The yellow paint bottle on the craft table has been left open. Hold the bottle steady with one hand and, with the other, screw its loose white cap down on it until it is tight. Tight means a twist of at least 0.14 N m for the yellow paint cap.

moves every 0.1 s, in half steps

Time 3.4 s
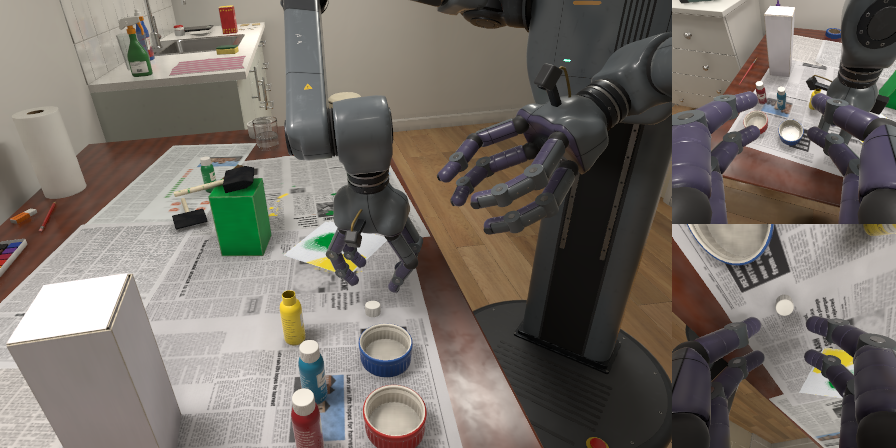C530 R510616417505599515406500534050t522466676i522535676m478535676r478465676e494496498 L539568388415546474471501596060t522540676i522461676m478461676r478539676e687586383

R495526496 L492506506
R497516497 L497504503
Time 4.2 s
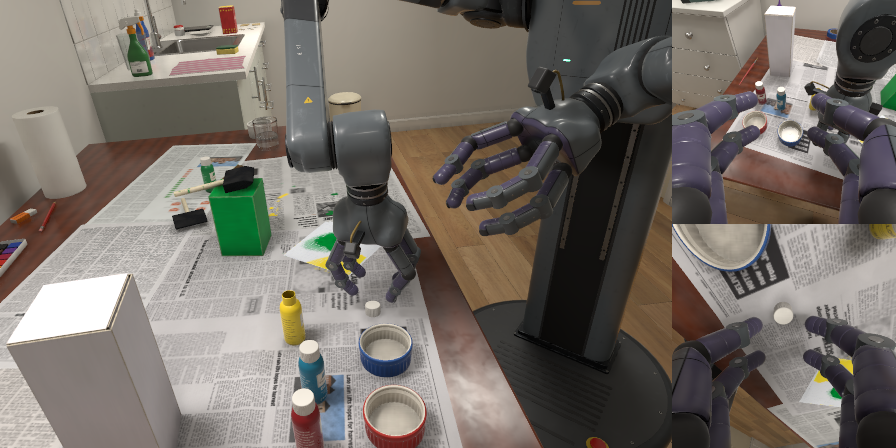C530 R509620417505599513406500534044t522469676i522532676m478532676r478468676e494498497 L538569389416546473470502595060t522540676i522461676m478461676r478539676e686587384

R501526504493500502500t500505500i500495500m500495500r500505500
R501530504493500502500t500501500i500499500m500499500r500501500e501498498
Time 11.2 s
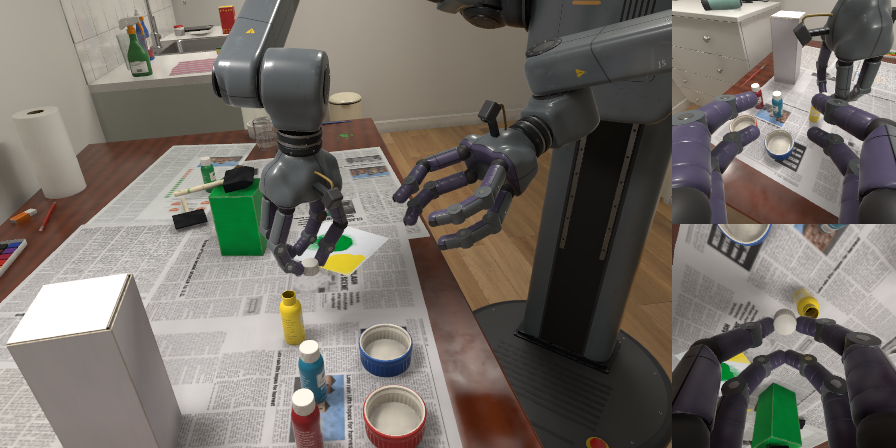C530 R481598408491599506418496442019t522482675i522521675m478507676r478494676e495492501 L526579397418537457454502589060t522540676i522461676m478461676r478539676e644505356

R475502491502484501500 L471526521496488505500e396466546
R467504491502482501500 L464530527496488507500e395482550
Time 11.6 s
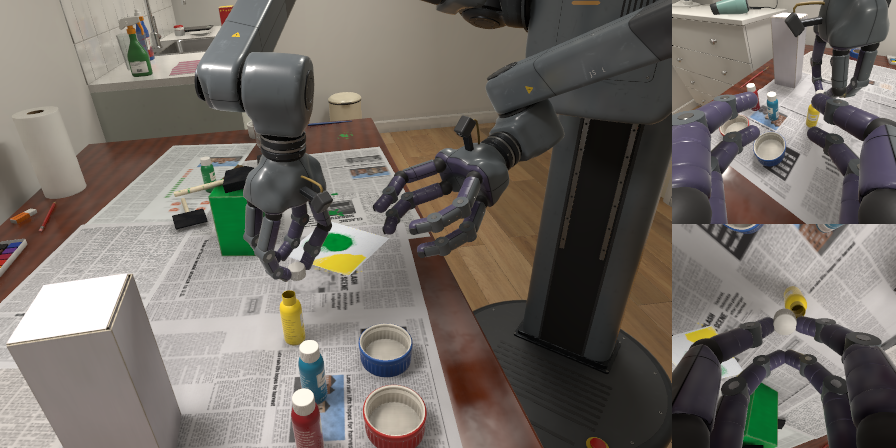C530 R475599406491599506427497432019t522482675i522521675m478507676r478494676e495494500 L519585402420531449447502585060t522540676i522461676m478461676r478539676e622501366

R475506491499490502500 L453544537495484511500e393532572
R475512491499494502500 L443552541495482511500e395548581
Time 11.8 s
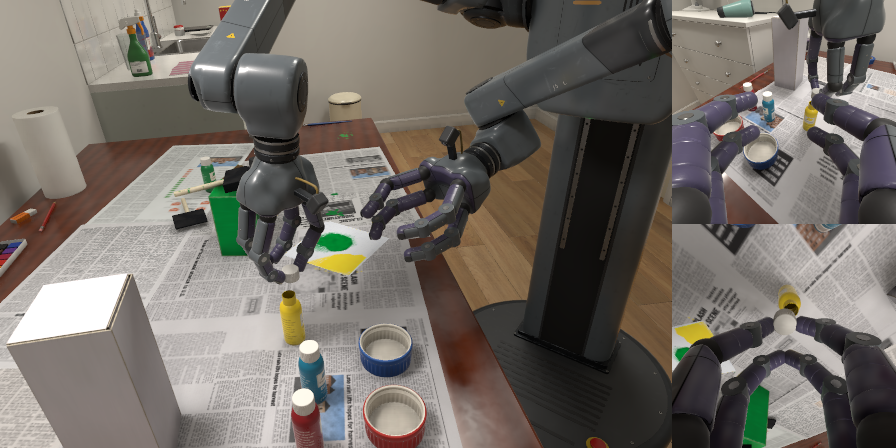C530 R472599405490599505430497429019t522482675i522521675m478507676r478494676e494495499 L514589405422527443442501581060t522540676i522461676m478461676r478539676e611505373

R481510495 L431562541495482511500e404560588
L424572537495484509500e411568598
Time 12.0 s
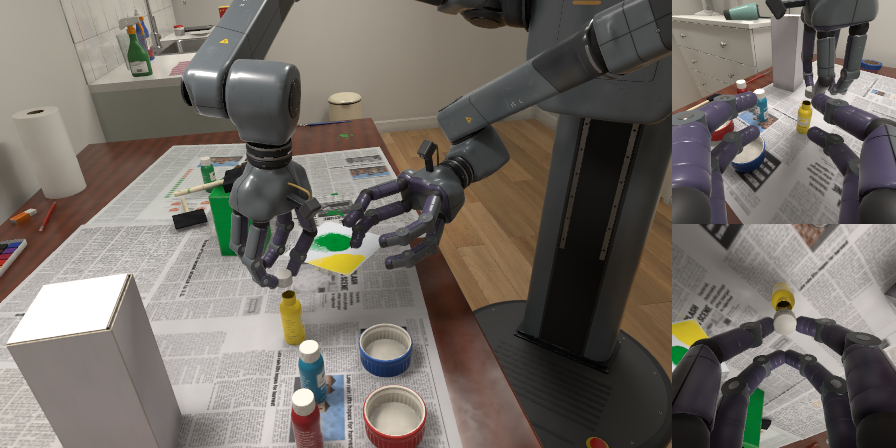C530 R470601404489599505430496428019t522482675i522521675m478507676r478494676e494496497 L506596409425522437436500577060t522540676i522461676m478461676r478539676e600511383

L423578523496490505500e432562589
Re501498498 L426578505e456556569
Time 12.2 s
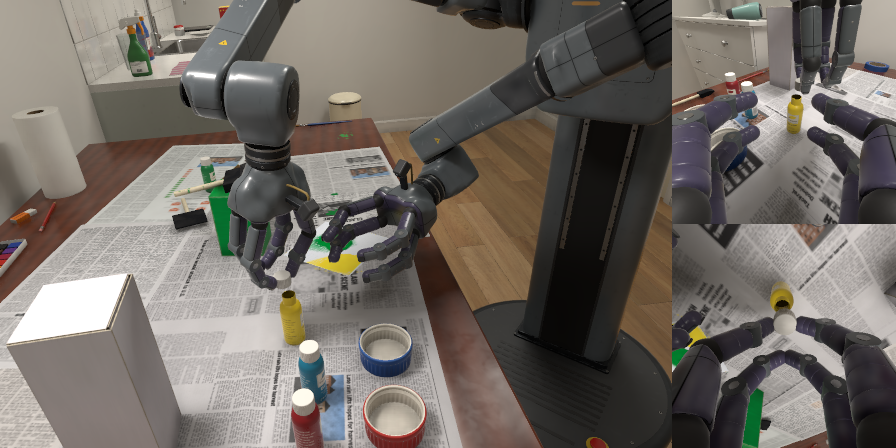C530 R469601404489599505430496428019t522482675i522521675m478507676r478494676e494496498 L498604412428519434432500574060t522540676i522461676m478461676r478539676e592518393

L437572487500502500500e475546547
L449562476e485536533
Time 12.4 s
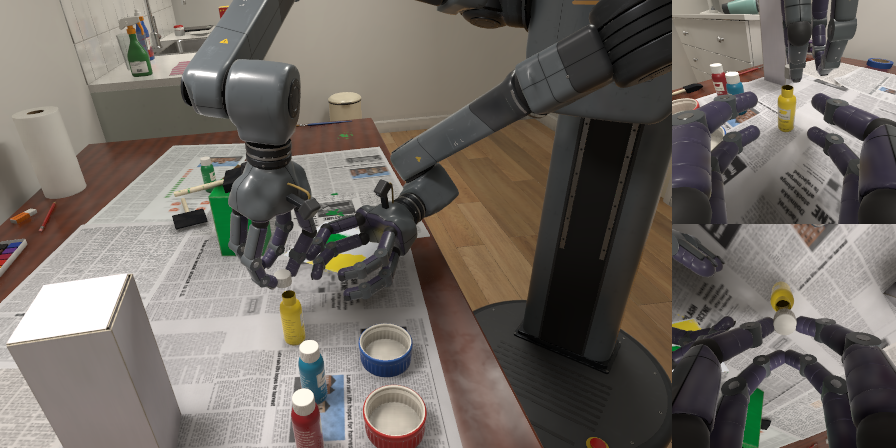C530 R470601404489599505430496428019t522482675i522521675m478507676r478494676e494495497 L490612411428518433432500573060t522540676i522461676m478461676r478539676e588524399

R500500500 L462548473e489528524
L475536479e494522515
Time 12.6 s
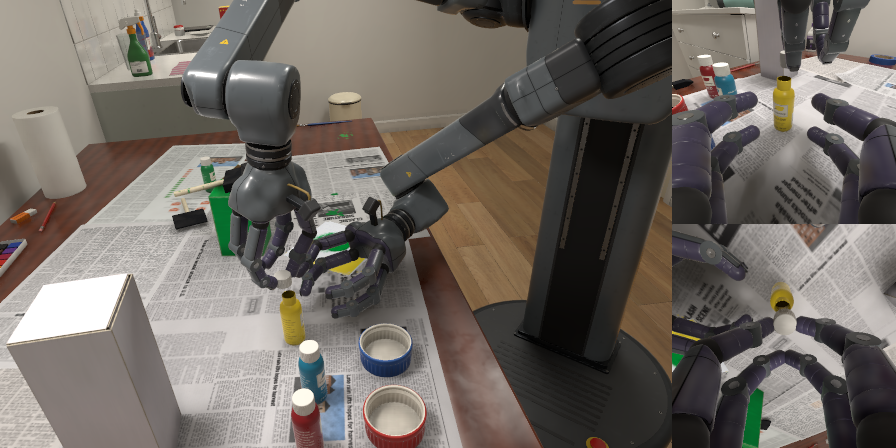C530 R470601404489599505430496428019t522482675i522521675m478507676r478494676e494496498 L486618408428518433432500574060t522540676i522461676m478461676r478539676e587528403

L487520486e498506506
hold
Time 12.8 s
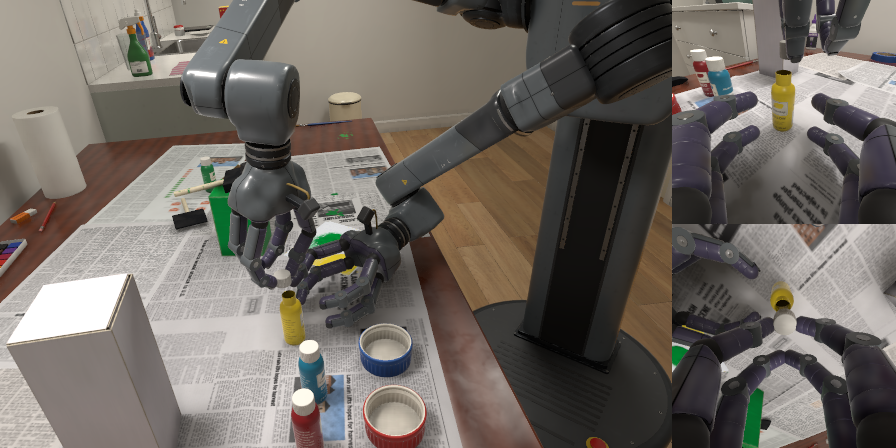C530 R469601404489599505430496428019t522482675i522521675m478507676r478494676e494495498 L484620407427518434433500574060t522540676i522461676m478461676r478539676e586529404

L501502498
R500500500
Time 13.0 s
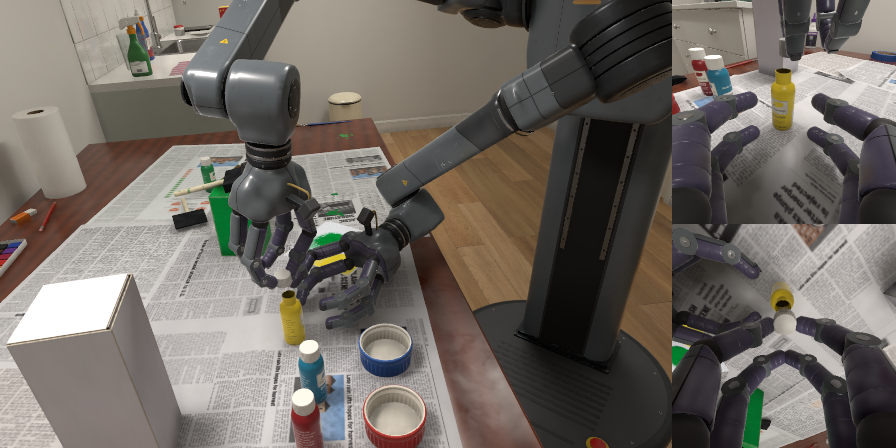C530 R470601404489599505430496428019t522482675i522521675m478507676r478494676e494495498 L484620407427519434433500574060t522540676i522461676m478461676r478539676e586529404

hold
hold
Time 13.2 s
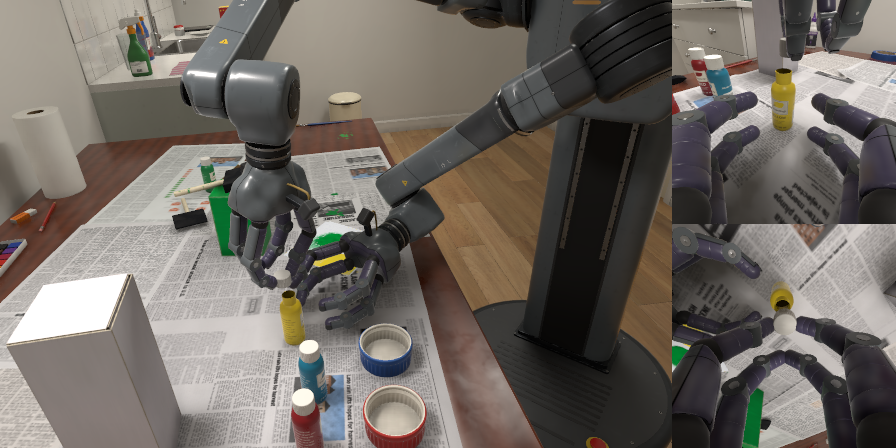C530 R469601404489599505430496428019t522482675i522521675m478507676r478494676e494495498 L484620407427519434433500574060t522540676i522461676m478461676r478539676e586528404

L494504492t500495500i500505500m500505500r500495500
L485508486
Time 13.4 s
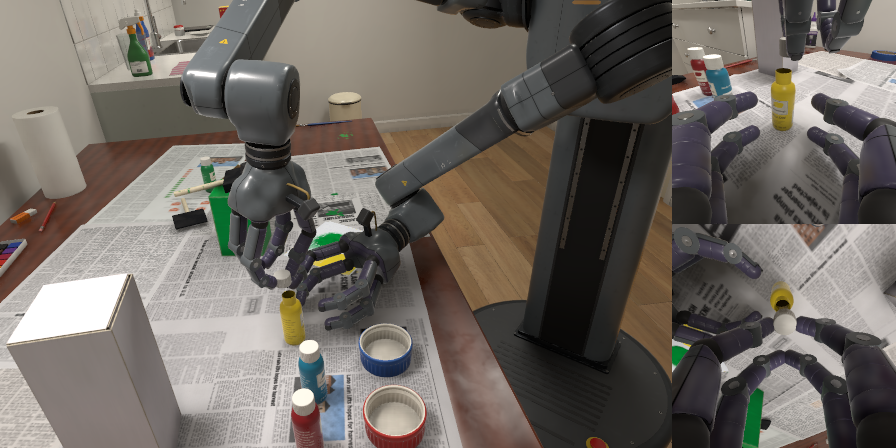C530 R469601404489599505430496428019t522482675i522521675m478507676r478494676e494495498 L483621406427519434433500574058t522538676i522462676m478462676r478538676e587529404

L480512482t500495500i500505500m500505500r500495500
L479512480
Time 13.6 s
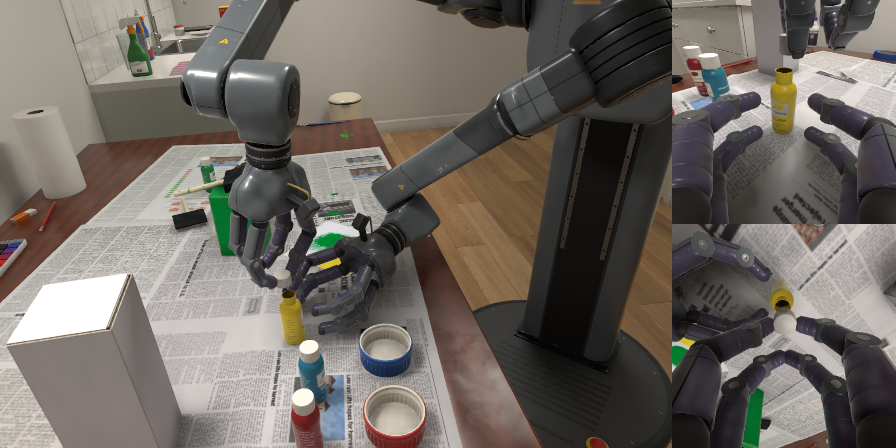C530 R470601404489599505430496428019t522482675i522521675m478507676r478494676e494495498 L481622404427519434433500574051t522535676i522465676m478465676r478535676e586530404

L481510480t500492499i500511498m500511498r500489498e498506508
L483506485t500498499i500503499m500503499r500497499e495504511
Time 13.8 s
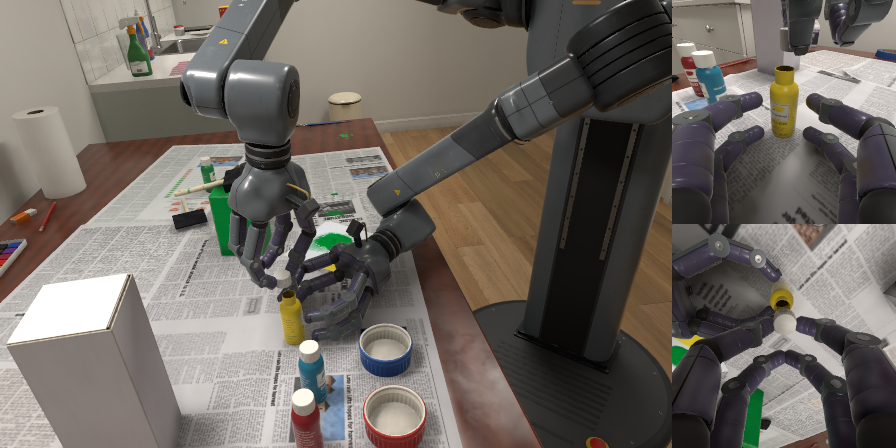C530 R469601404489599505430496428019t522482675i522521675m478507676r478494676e494495498 L479623402427519434433500574044t522532676i522468675m478468675r478532675e586532405

L487504488t500501500i500499500m500499500r500501500
L490504491i500496501m500496501r500504501
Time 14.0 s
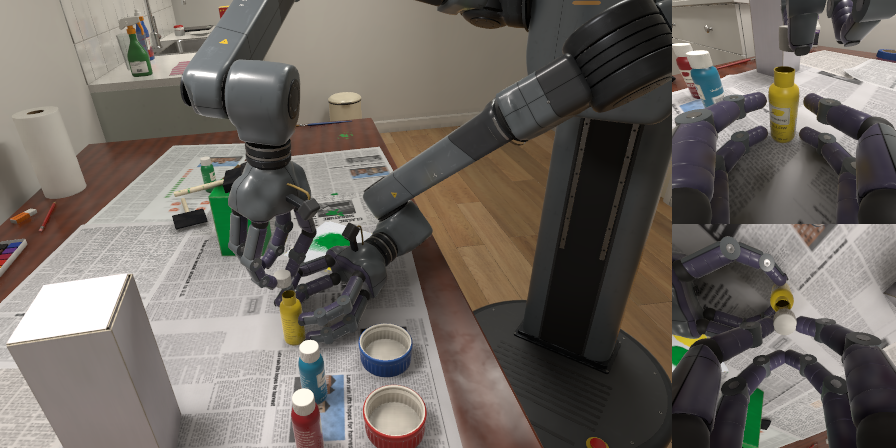C530 R469601404489599505430496428019t522482675i522521675m478507676r478494676e494495498 L477624400427519434433500574042t522531675i522470675m478470675r478530675e586532406

hold
hold
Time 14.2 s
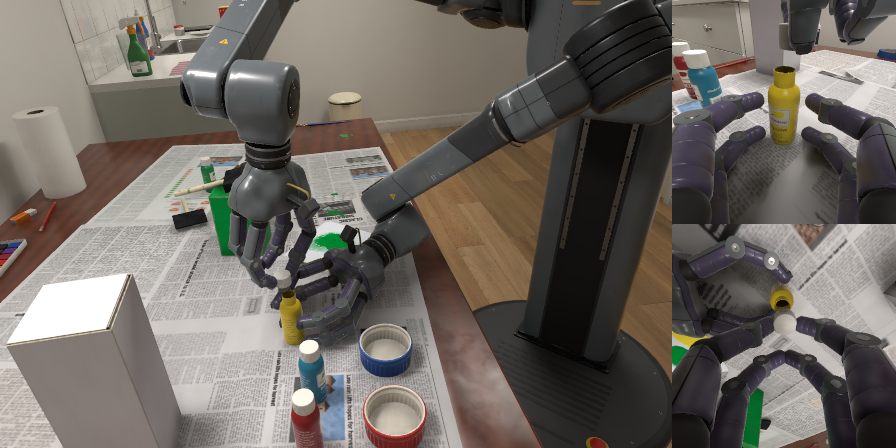C530 R469601404489599505430496428019t522482675i522521675m478507676r478494676e494495498 L477624400427519434433500574046t522533676i522468676m478468676r478532676e586532406

Lt500497500i500503500m500503500r500497500
Lt500496500i500504500m500504500r500496500
Lt500496500i500504500m500504500r500496500
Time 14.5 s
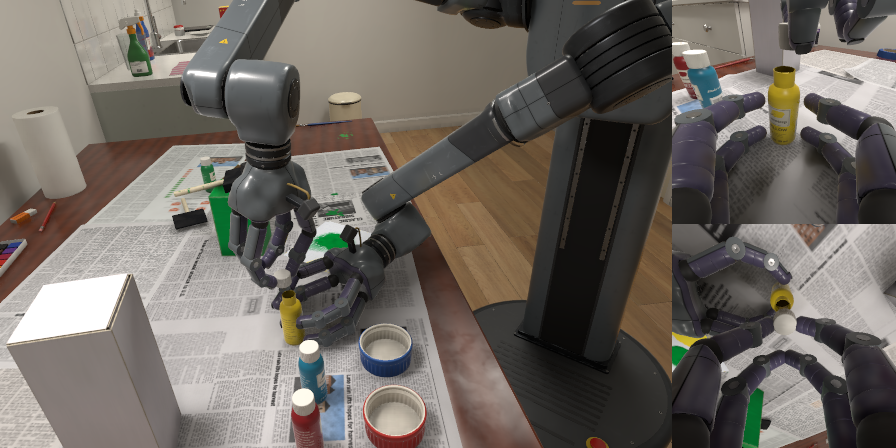C530 R469601404489599505430496428019t522482675i522521675m478507676r478494676e494495498 L477624400427519434433500574041t522530676i522470676m478470676r478530676e586532406

Lt500496500i500504500m500504500r500496500
Lt500496500i500504500m500504500r500496500
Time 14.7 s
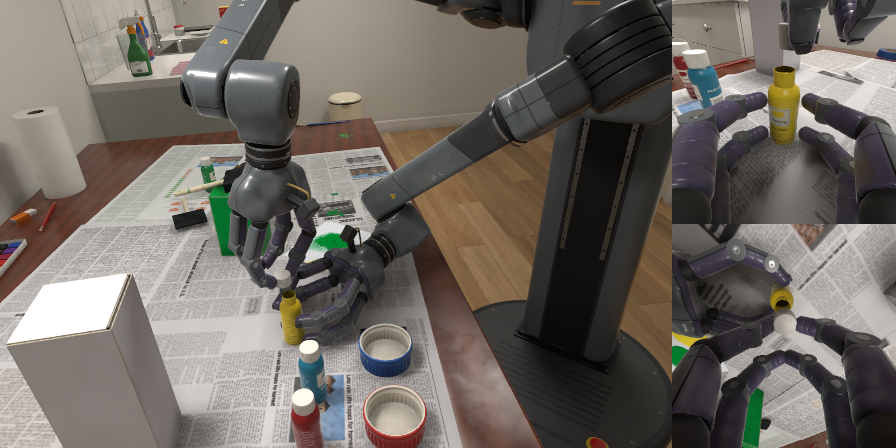C530 R469601404489599505430496428019t522482675i522521675m478507676r478494676e494495498 L477624400427519434433500574038t522528676i522472676m478472676r478528676e586532406

Lt500496500i500504500m500504500r500496500
Lt500496500i500504500m500504500r500496500
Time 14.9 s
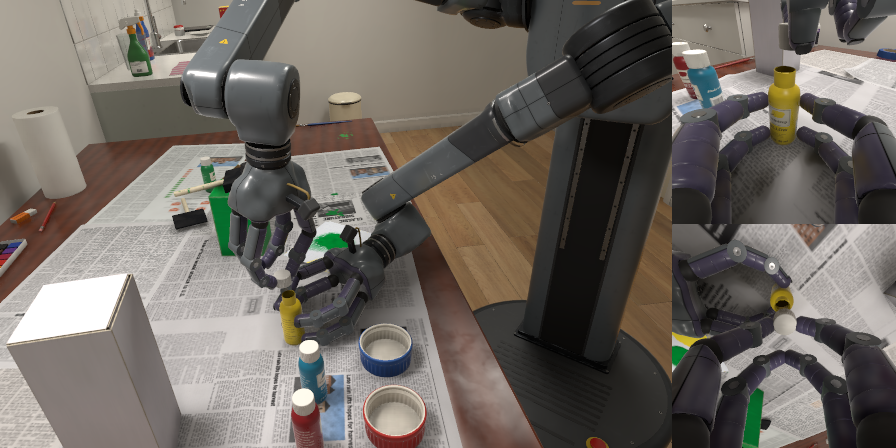C530 R469601404489599505430496428019t522482675i522521675m478507676r478494676e494495498 L477624400427519434433500574032t522525676i522474676m478475676r478525676e586532406

Lt500501500i500500501m500504500r500496500
Li500499500m500499500r500500501
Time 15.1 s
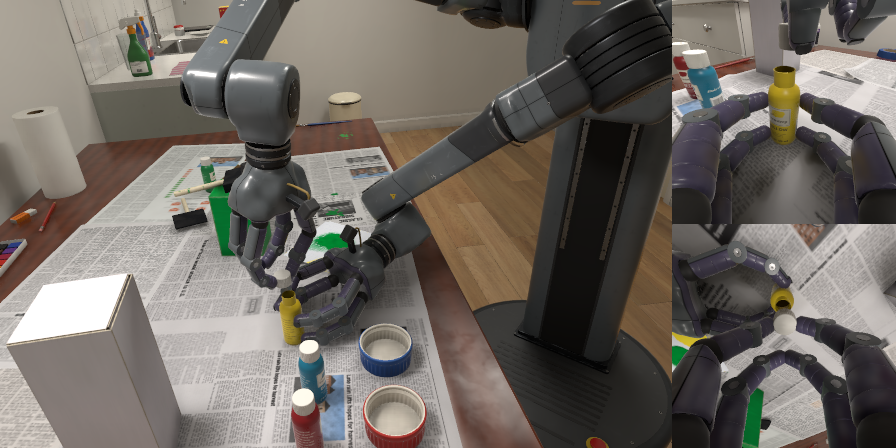C530 R469601404489599505430496428019t522482675i522521675m478507676r478494676e494495498 L477624400427519434433500574031t522525676i522475676m478476676r478524676e586532406

Lt500492498i500511497m500510497r500490497
Lt500483495i500523492m500522492r500479492
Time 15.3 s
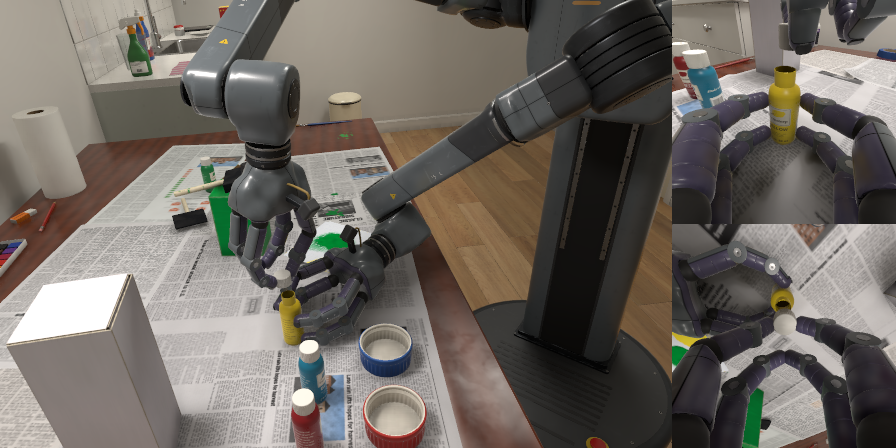C530 R469601404489599505430496428019t522482675i522521675m478507676r478494676e494495498 L477624400427519434433500574030t522525676i522476676m478476676r478523676e586532406

Lt500478492i500530487m500530487r500470487
hold
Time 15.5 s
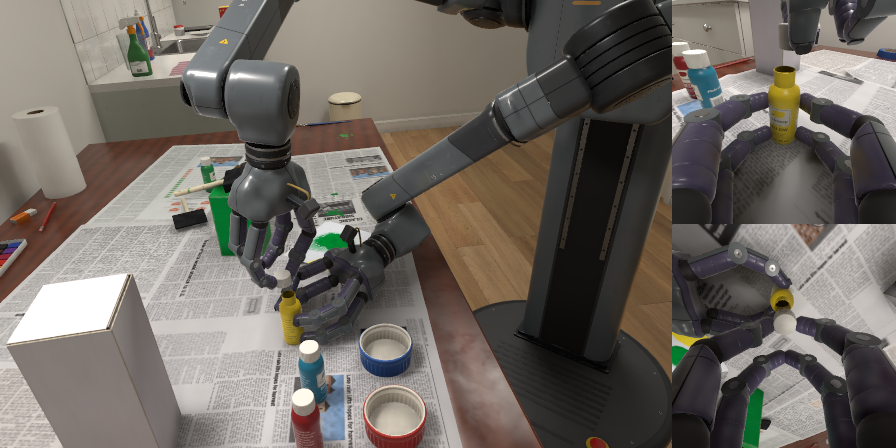C530 R469601404489599505430496428019t522482675i522521675m478507676r478494676e494495498 L477624400427519434433500574027t522523675i522477675m478478675r478522675e586532406

Lr500472487
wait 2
R502500499i500469485m500468481r500532481
R503504497
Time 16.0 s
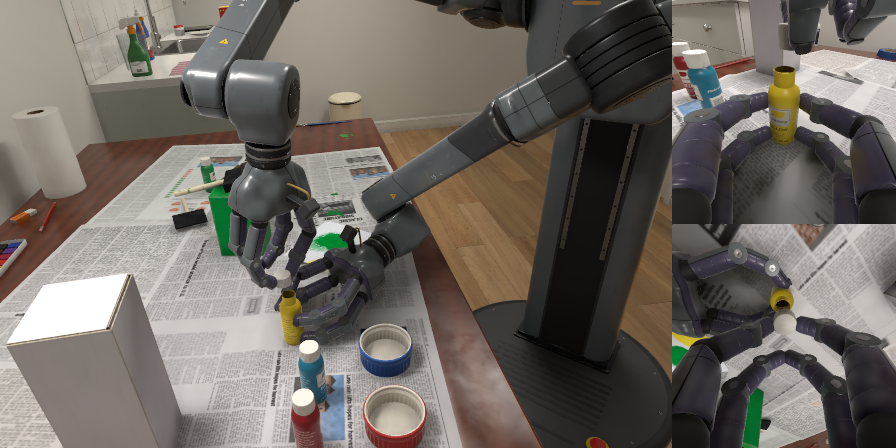C530 R470601404489599505430496428019t522482675i522521675m478507676r478494676e494495497 L477624400427519434433500574027t522522675i522477675m478478675r478522675e586532406

R505506497
R505506497
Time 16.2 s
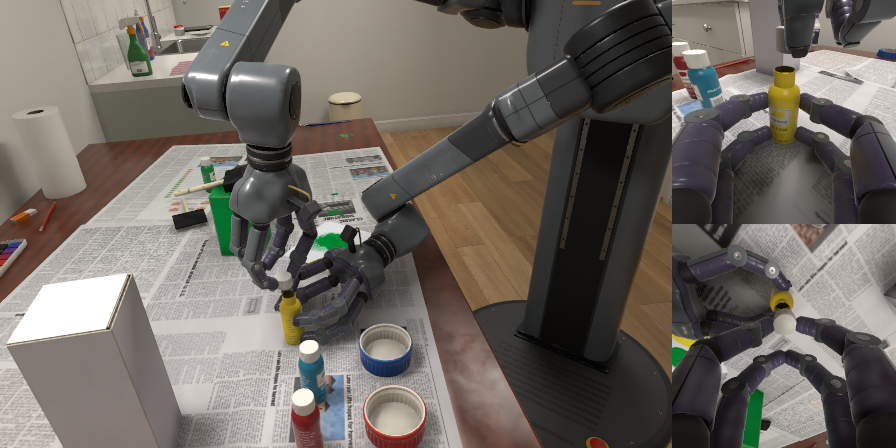C530 R470601404489599505430496428019t522482675i522521675m478507676r478494676e494496497 L477624400427519434433500574027t522522675i522477675m478478675r478522675e586532406

R505506495499500502500
R505506495
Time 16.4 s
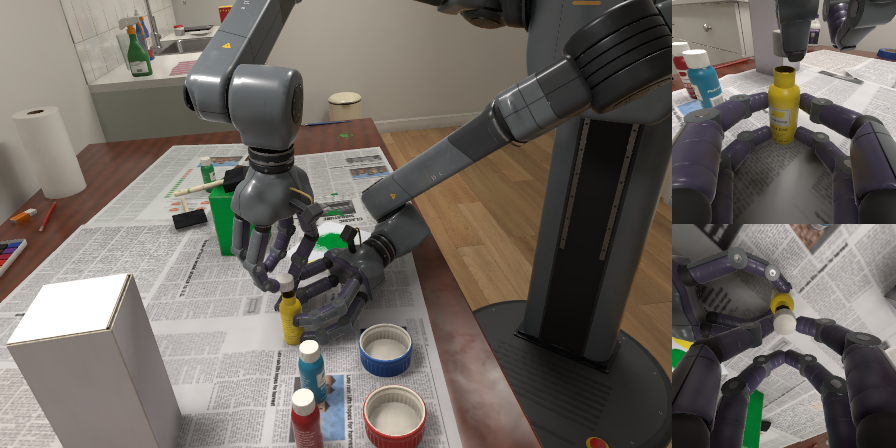C530 R470602403489599505430495428019t522482675i522521675m478507676r478494676e495496496 L477624400427519434433500574027t522522675i522477675m478478675r478522675e586532406

R505506497
R502508499
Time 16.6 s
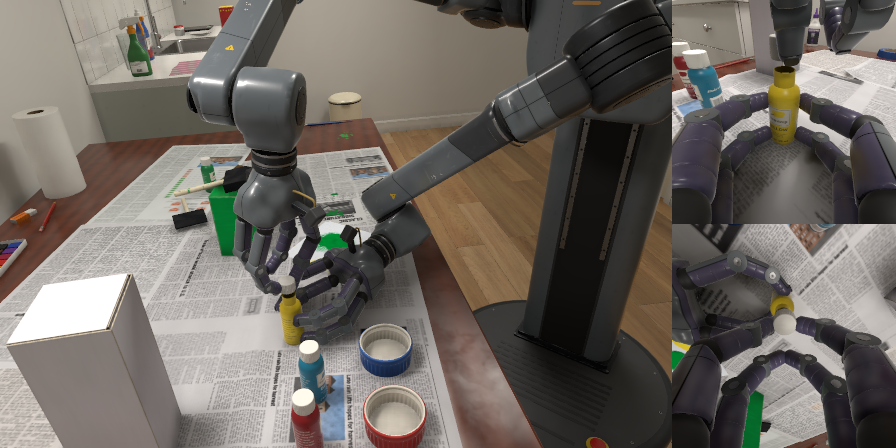C530 R471603403488599505430495428019t522482675i522521675m478507676r478494676e495496496 L477624400427519434433500574027t522522675i522477675m478478675r478522675e586532406

R500510500
R500510500
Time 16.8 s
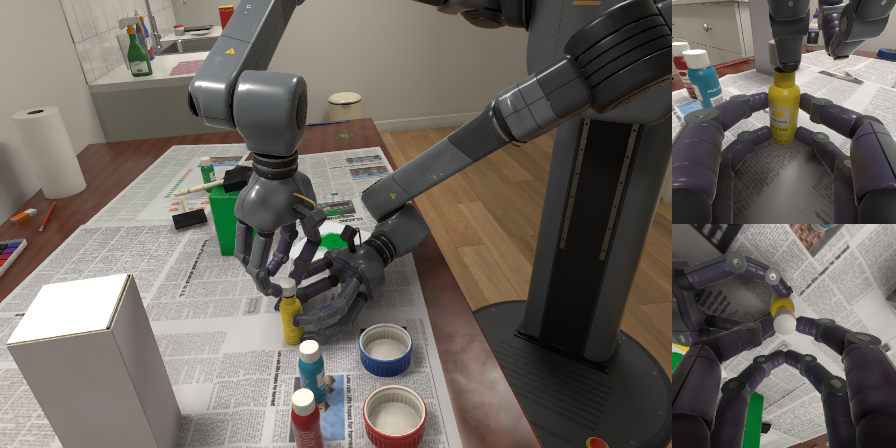C530 R471604403488599505430495428019t522482675i522521675m478507676r478494676e495496496 L477624400427519434433500574027t522522675i522477675m478478675r478522675e586532406

R500508500
R502508501
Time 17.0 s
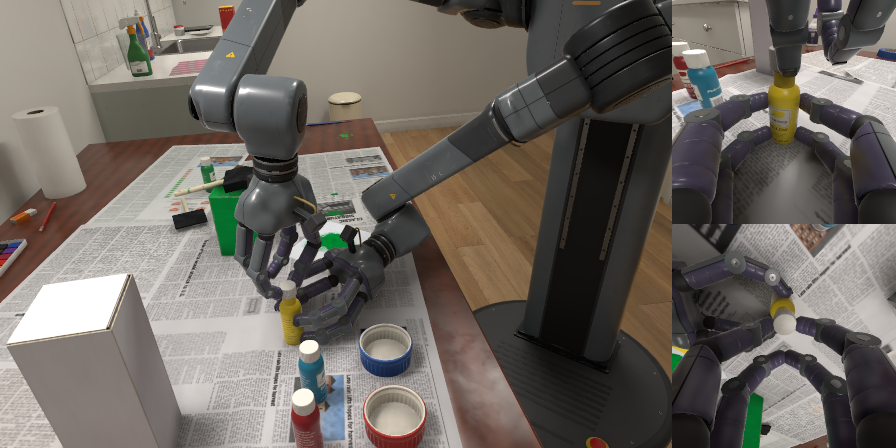C530 R471605403488599505430495428019t522482675i522521675m478507676r478494676e495497495 L477624400427519434433500574027t522522675i522477675m478478675r478522675e586532406

R502508501
R500510500
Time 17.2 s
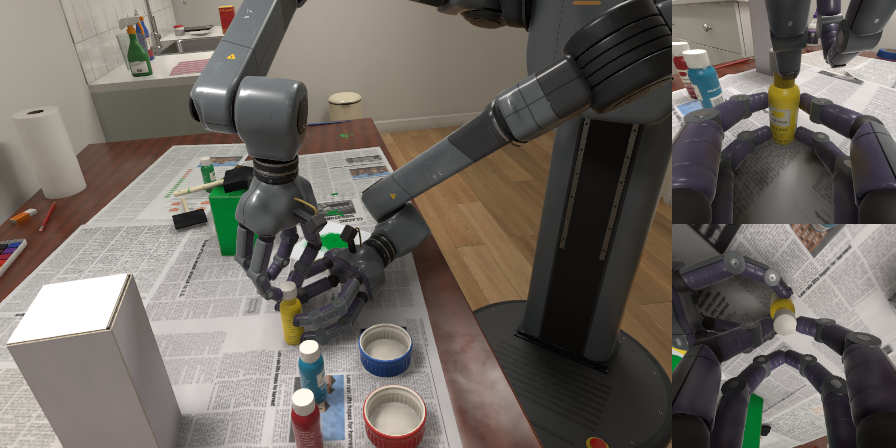C530 R471605403488599505430495428019t522482675i522521675m478507676r478494676e495497495 L477624400427519434433500574027t522522675i522477675m478478675r478522675e586532406

R500514500
R502498501 L500500500
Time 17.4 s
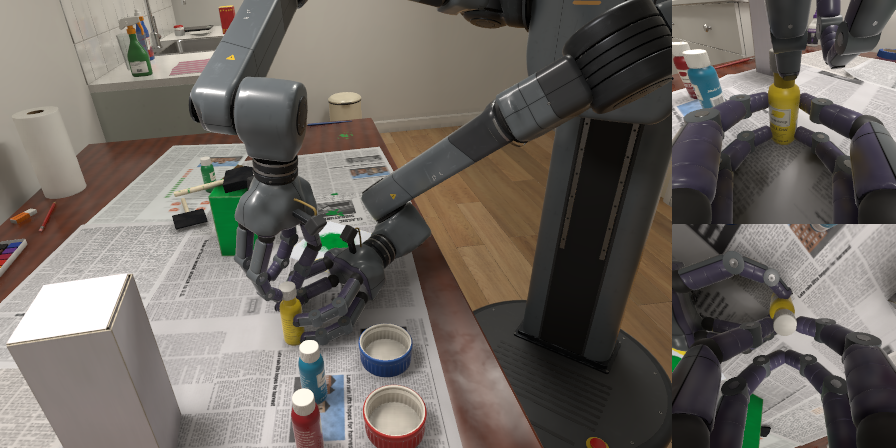C530 R471606402488599504430495428019t522483675i522521675m478507676r478494676e494497495 L477624400427519434433500574027t522522675i522477675m478478675r478522675e586532406

R501498502
hold
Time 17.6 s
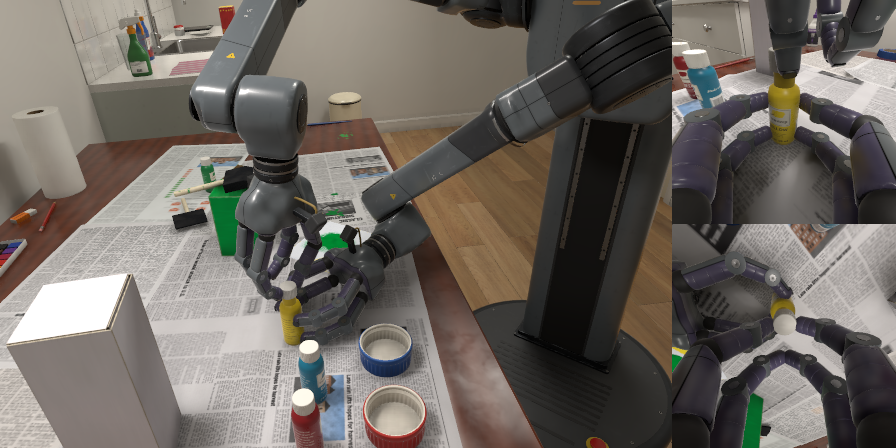C530 R471605403488599505430495428019t522482675i522521675m478507676r478494676e495497495 L477624400427519434433500574027t522523675i522477675m478478675r478522675e586532406

hold
hold
hold
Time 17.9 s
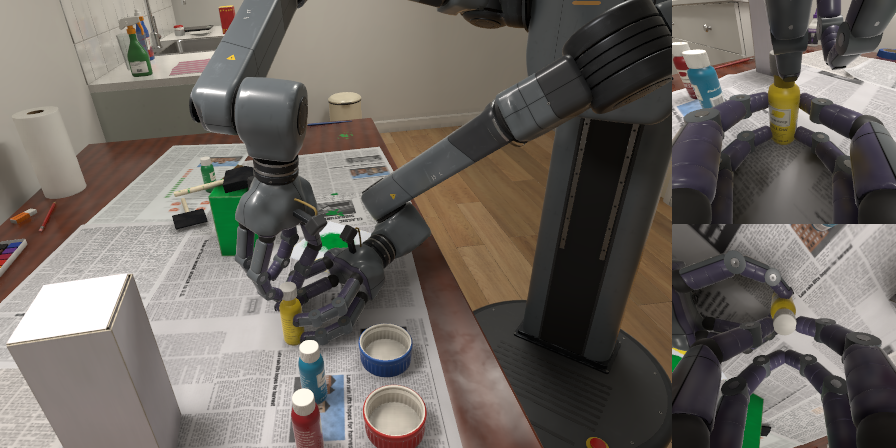C530 R471606403488599505430495428019t522482675i522520675m478507676r478494676e495497495 L477624400427519434433500574027t522522675i522477675m478478675r478522675e586532406

R500492500
R500486500
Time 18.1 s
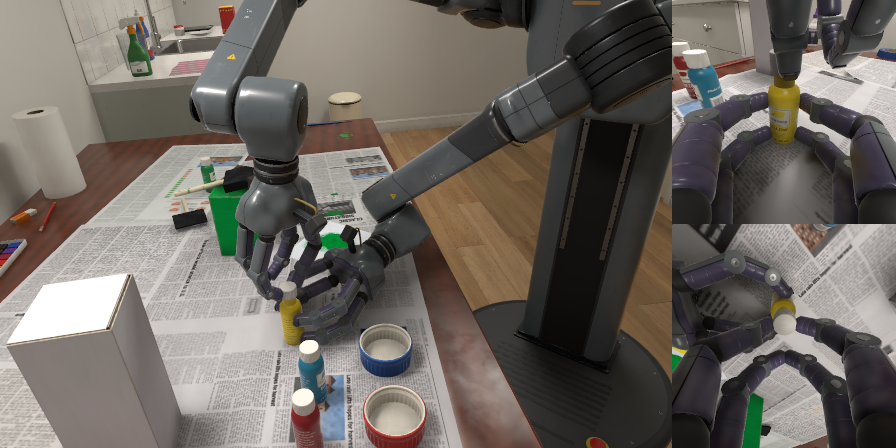C530 R471605403488599505430495428019t522482675i522520675m478507676r478494676e495496495 L477624400427519434433500574027t522522675i522477675m478478675r478522675e586532406

R498482501
R497482503
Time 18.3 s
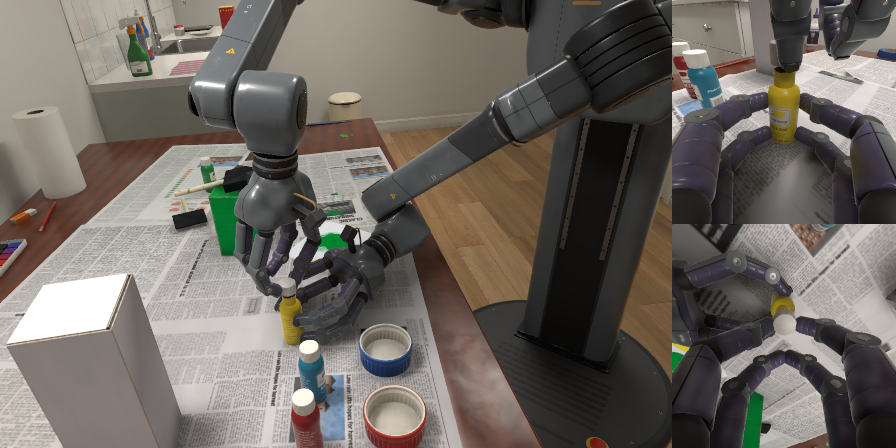C530 R471604403488599505431495428019t522482675i522520675m478507676r478494676e495496496 L477624400427519434433500574027t522522675i522477675m478478675r478522675e586532406

R496484505
R496486505
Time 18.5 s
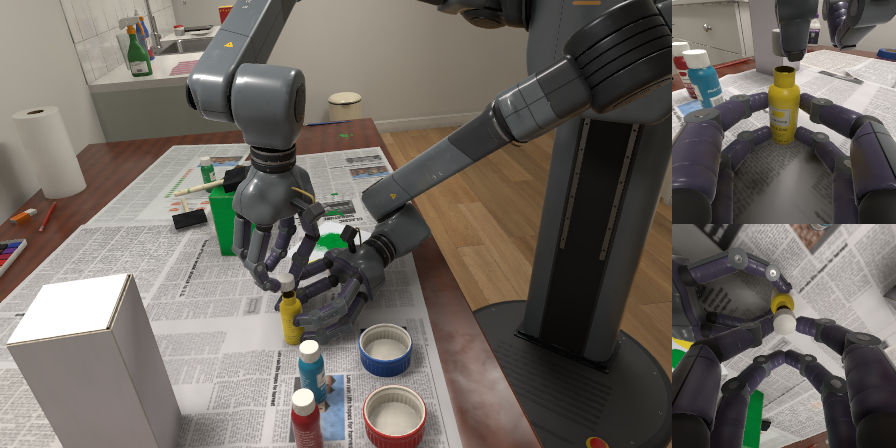C530 R471601403488599505431495428019t522482675i522520675m478507676r478494676e495495497 L477624400427519434433500574027t522522675i522477675m478478675r478522675e586532406

hold
R500496500
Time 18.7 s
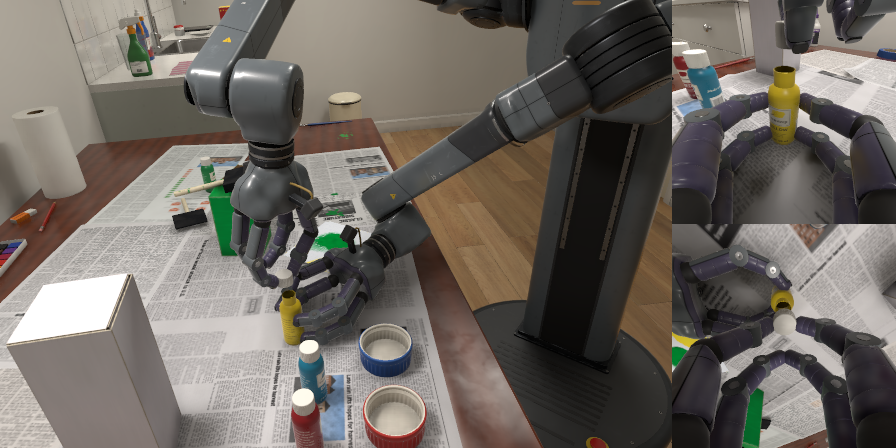C530 R470600404488599505431495428019t522482675i522520675m478507676r478494676e495494497 L477624400427519434433500574027t522522675i522477675m478478675r478522675e586532406

hold
Lt500480491i500529487m500527488r500473488
R500500500
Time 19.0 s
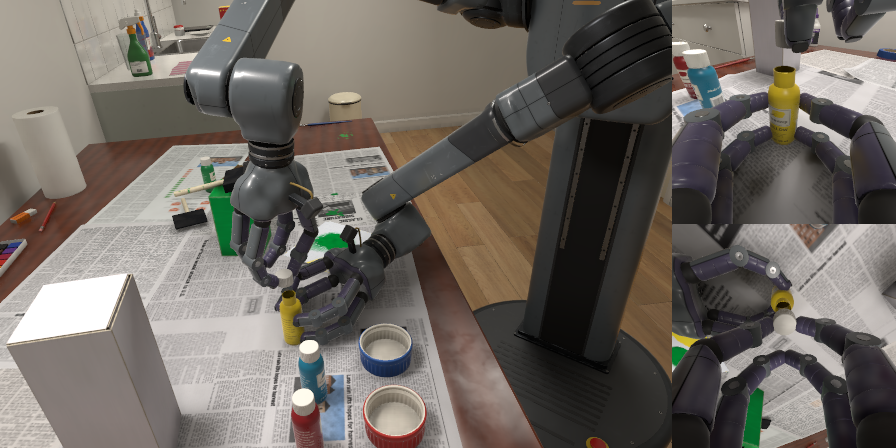C530 R470600404488599505430495428019t522482675i522520675m478507676r478494676e495494497 L477624400427519434433500574027t522522675i522477675m478478675r478522675e586532406

R501504498
R503506497
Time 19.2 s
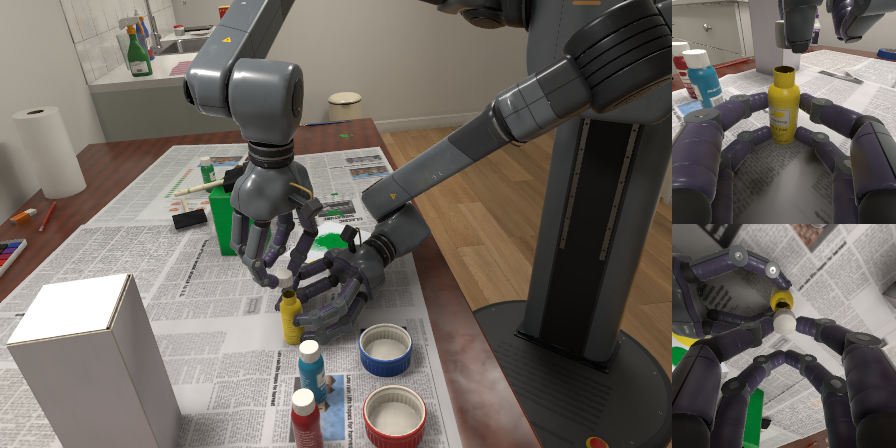C530 R470601404488599505430495428019t522482675i522520675m478507676r478494676e495495497 L477624400427519434433500574027t522522675i522477675m478478675r478522675e586532406

R503506497
R503506497
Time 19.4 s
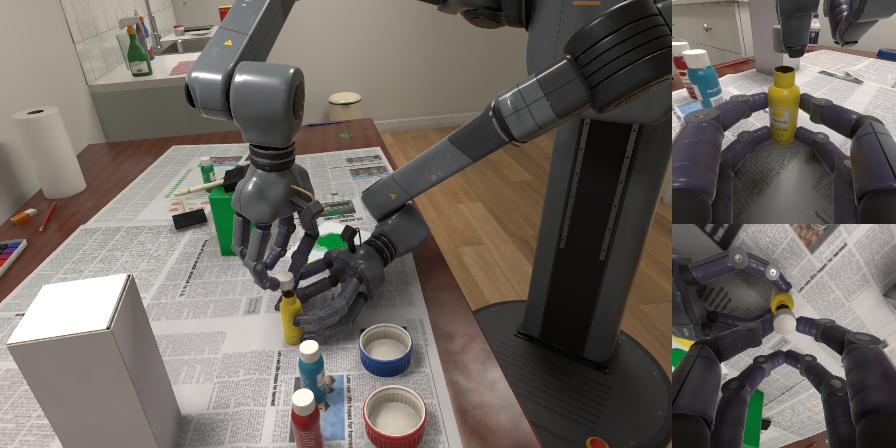C530 R471601403488599505430495428019t522482675i522520675m478507676r478494676e495495497 L477624400427519434433500574027t522522675i522477675m478478675r478522675e586532406

R503508497502500501500
R505508497
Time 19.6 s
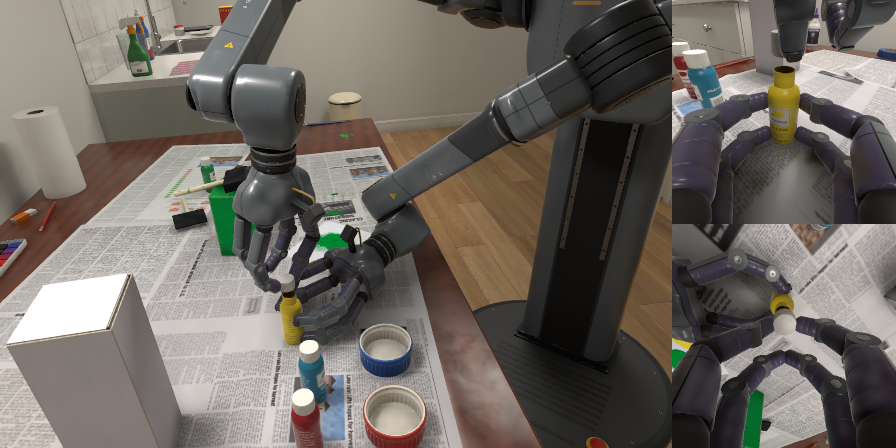C530 R471602403488599505430495428019t522482675i522520675m478507676r478494676e495495496 L477624400427519434433500574027t522522675i522477675m478478675r478522675e586532406

R503508497
R502508499
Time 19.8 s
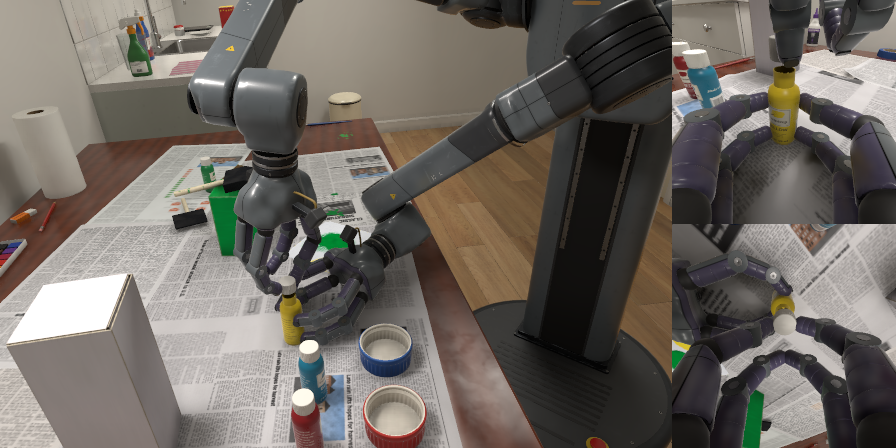C530 R471603403488599506430496428019t522482675i522520675m478507676r478494676e495495495 L477624400427519434433500574027t522522675i522477675m478478675r478522675e586532406

R500510500
R500510500
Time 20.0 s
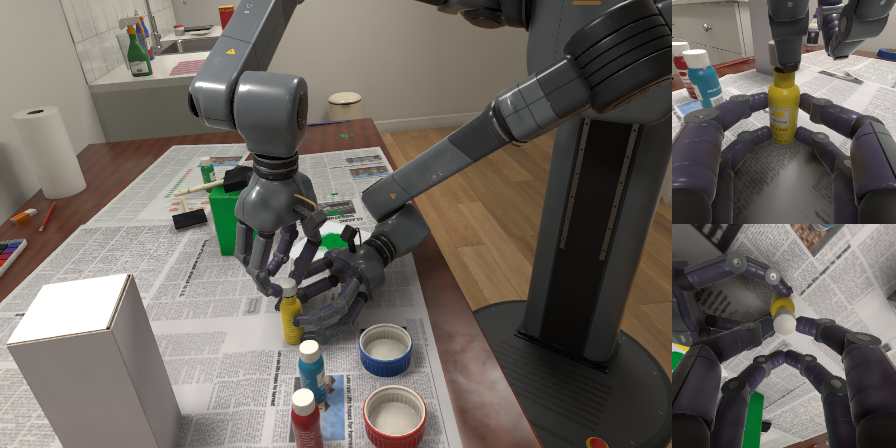C530 R471604403488599506430496428019t522482675i522520675m478507676r478494676e495496495 L477624400427519434433500574027t522522675i522477675m478478675r478522675e586532406

R500510500
R502508501
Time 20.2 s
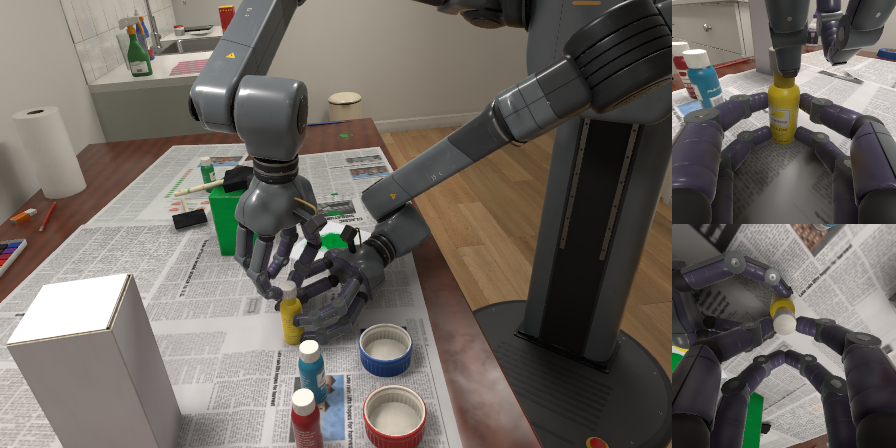C530 R471605403488599506430496428019t522482675i522520675m478507676r478494676e495496494 L477624400427519434433500574027t522522675i522477675m478478675r478522675e586532406

R502508501
R500512500
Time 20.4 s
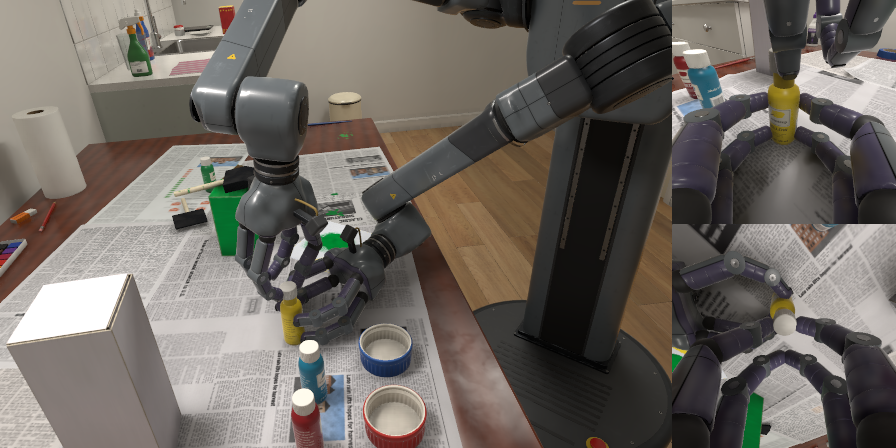C530 R471606403488599505430495428019t522482675i522521675m478507676r478494676e495496494 L477624400427519434433500574027t522522675i522477675m478478675r478522675e586532406

R500500500
hold
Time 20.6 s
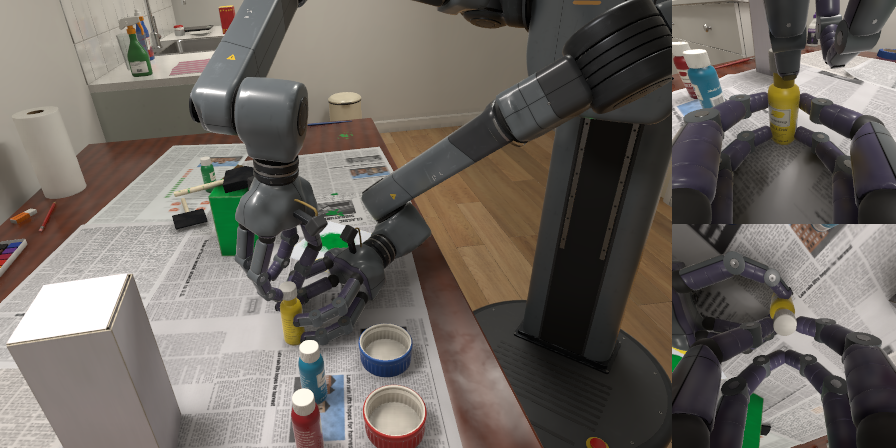C530 R471605403488599505430496428019t522482675i522521675m478507676r478494676e495496494 L477624400427519434433500574027t522522675i522477675m478478675r478522675e586532406

hold
hold
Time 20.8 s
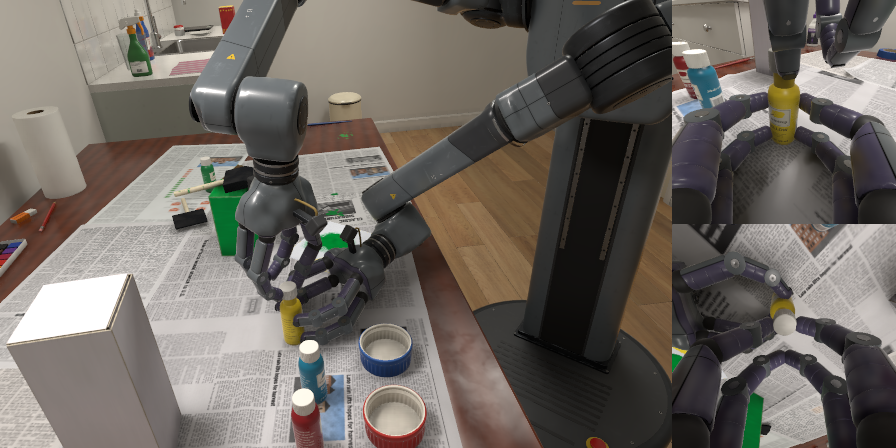C530 R471605403488599505430496428019t522482675i522520675m478507676r478494676e495496494 L477624400427519434433500574027t522522675i522477675m478478675r478522675e586532406

hold
hold
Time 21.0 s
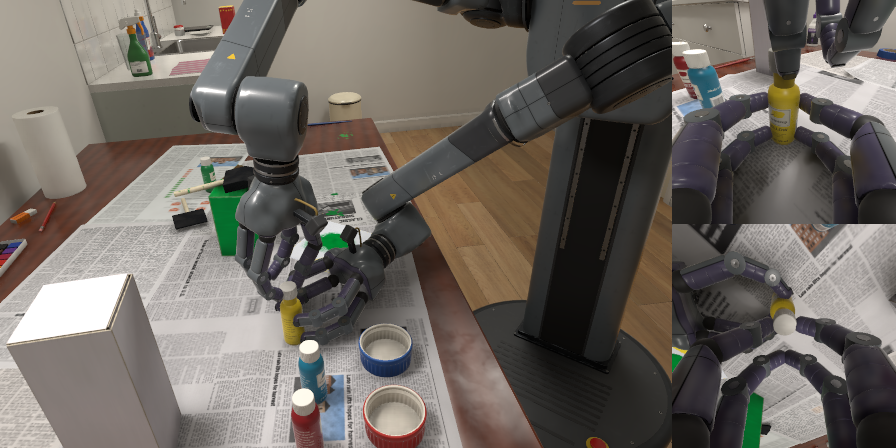C530 R471605403488599505430496428019t522482675i522521675m478507676r478494676e495496494 L477624400427519434433500574027t522522675i522477675m478478675r478522675e586532406

R499496502
R499488502
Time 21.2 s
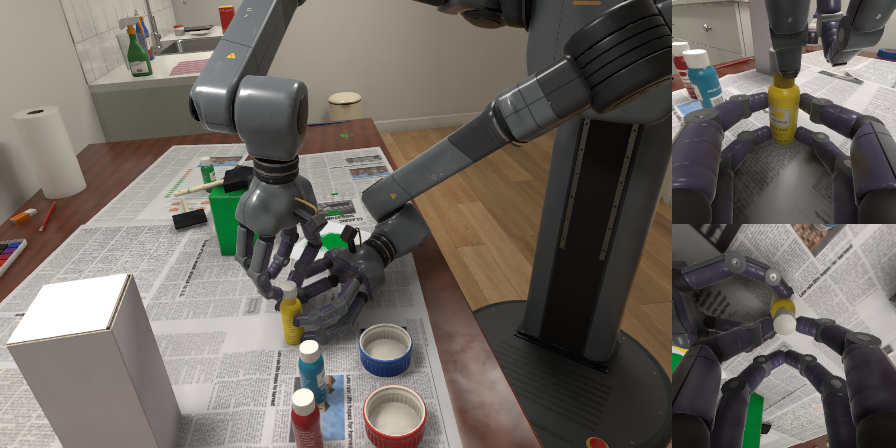C530 R471605403488599506430496428019t522482675i522520675m478507676r478494676e495496494 L477624400427519434433500574027t522522675i522477675m478478675r478522675e586532406

R498484501
R497482503
